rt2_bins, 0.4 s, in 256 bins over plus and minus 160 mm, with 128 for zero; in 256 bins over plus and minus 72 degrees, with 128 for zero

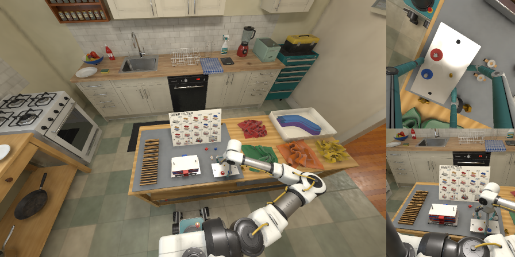R 430 -297 38, 1 0 -100, 100 -1 0, 103, tips 0 -80 198, 39 29 200, -33 30 199. Base. Camera 87 -19 1002, 60 -6 -80, -11 -99 -1

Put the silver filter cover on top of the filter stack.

0 132 144 182 128 128 128 127 128 128 128 128 128 128 128 128 128 128 128 128
